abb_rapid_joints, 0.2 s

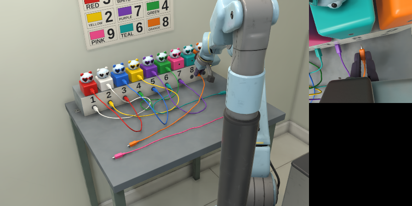R joints 35 32 13 87 0 39 -43, 649 -249 66, 51 -1 -86, -1 -100 0, 11. Torso joints 299. Base. Camera -337 468 666, 76 -39 -52, -48 -88 -5
MoveAbsJ [35.3,32.5,13.1,86.9,-0.2,39.3,-42.6], vmax, fine, tool0;
g_MoveTo 10.8;
Set_torso [299.3];
Set_base [0.0,0.0,0.0];

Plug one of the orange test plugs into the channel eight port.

MoveAbsJ [35.4,32.5,13.2,86.8,-0.2,39.6,-42.6], vmax, fine, tool0;
g_MoveTo 0.0;
Set_base [0.2,0.0,0.0];
